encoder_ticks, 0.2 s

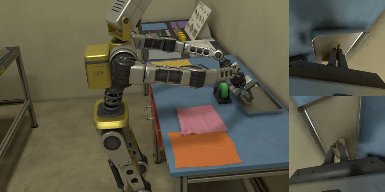R joints 80 2 -98 43 73 -45 -45, 675 4 920, 53 21 -82, -84 -3 -55, 16. L joints 71 28 -80 50 94 -42 -82, 682 171 917, 50 -42 -76, 84 3 54, 7. Torso joints 460. Base. Camera 67 -1479 1713, 4 90 -44, 100 -7 -6
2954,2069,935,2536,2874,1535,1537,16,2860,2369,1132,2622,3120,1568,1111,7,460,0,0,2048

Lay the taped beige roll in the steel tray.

2944,2049,943,2490,2888,1541,1499,10,2856,2347,1142,2582,3131,1566,1081,6,460,0,0,2048
